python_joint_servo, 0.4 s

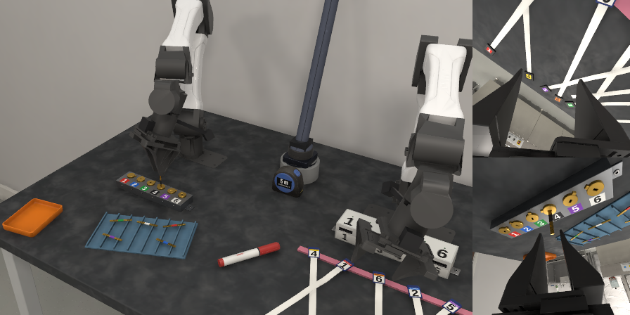R joints 25 -29 139 48 110 40, 258 -245 71, 47 -17 -87, 34 94 0, 24. L joints -14 -2 111 55 72 9, 352 314 111, 34 -23 -91, -30 89 -34, 75. Camera 1073 480 749, -73 -46 -51, -53 85 0
right.servo_j([0.430, -0.508, 2.423, 0.841, 1.927, 0.705])
right.gripper.move(0.024)
left.servo_j([-0.251, -0.043, 1.937, 0.952, 1.260, 0.165])
left.gripper.move(0.075)

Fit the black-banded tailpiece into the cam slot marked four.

right.servo_j([0.446, -0.517, 2.215, 1.049, 1.931, 0.719])
